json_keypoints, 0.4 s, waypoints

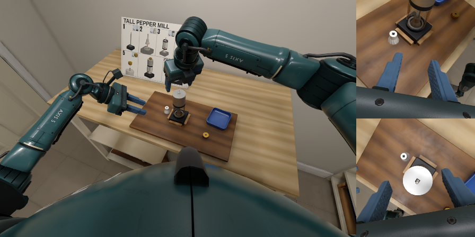R 533 29 207, 29 16 -94, 47 -88 0, 75. L 486 168 129, 20 -74 -64, -97 -26 0, 40. Base. Head 4 52. Camera 104 5 562, 61 4 -79, 6 -100 0
{"right": {"points": [498.0, 10.0, 319.8, 510.7, 70.6, 206.6, 555.1, -13.4, 206.5]}, "left": {"points": [462.6, 256.9, 206.0, 457.5, 160.4, 128.8, 515.2, 176.0, 128.6]}, "base": [0.0, 0.0, 0.000], "head": [0.063, 0.911]}

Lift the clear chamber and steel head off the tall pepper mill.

{"right": {"points": [497.8, 10.2, 309.8, 510.6, 70.7, 196.5, 555.1, -13.2, 196.6]}, "left": {"points": [462.6, 256.9, 205.8, 457.5, 160.5, 128.6, 515.2, 176.1, 128.4]}, "base": [-0.1, 0.3, 0.000]}
